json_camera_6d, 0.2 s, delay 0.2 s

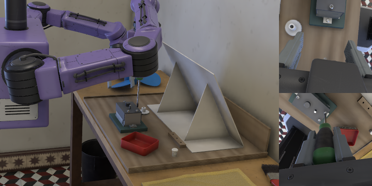R 3 -87 1508, -7 94 33, 94 18 -31, 30. L -70 -32 1701, 9 97 -24, -96 2 -27, 78. Base. Camera 1486, 7 -94 -34
{"right": {"position": [0.003, -0.087, 1.508], "rotation": [0.347, -0.288, 0.892, 0.935, 0.180, -0.305], "gripper": 0.030}, "left": {"position": [-0.070, -0.032, 1.701], "rotation": [0.254, -0.260, -0.931, -0.963, 0.022, -0.269], "gripper": 0.078}, "base": [0.000, 0.000, 0.000]}

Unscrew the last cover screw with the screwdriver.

{"right": {"position": [0.003, -0.087, 1.507], "rotation": [0.988, 0.017, 0.155, 0.140, 0.347, -0.927], "gripper": 0.000}, "left": {"position": [-0.070, -0.032, 1.701], "rotation": [0.254, -0.260, -0.931, -0.963, 0.022, -0.269], "gripper": 0.078}, "base": [0.000, 0.000, 0.000]}
